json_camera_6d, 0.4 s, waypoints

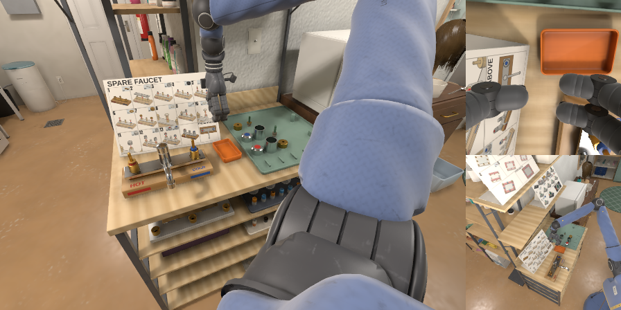R -67 -149 817, -1 80 60, 38 56 -74, 27, tips 0 -26 158, 15 24 160, -15 24 160. Base. Head -56 37. Camera 520, 0 -79 -61
{"arm": {"position": [-0.067, -0.149, 0.817], "rotation": [0.924, -0.222, 0.311, 0.382, 0.559, -0.736], "gripper": 0.027, "thumb": [0.000, -0.026, 0.158], "index": [0.015, 0.024, 0.160], "middle": [-0.015, 0.024, 0.160]}, "base": [0.000, 0.000, 0.000], "head": [-0.979, 0.650]}

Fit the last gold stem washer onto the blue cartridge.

{"arm": {"position": [0.036, -0.193, 0.917], "rotation": [0.927, -0.226, 0.298, 0.374, 0.564, -0.736], "gripper": 0.027, "thumb": [0.000, -0.026, 0.158], "index": [0.015, 0.024, 0.160], "middle": [-0.015, 0.023, 0.160]}, "base": [0.000, 0.000, 0.000], "head": [-0.978, 0.650]}
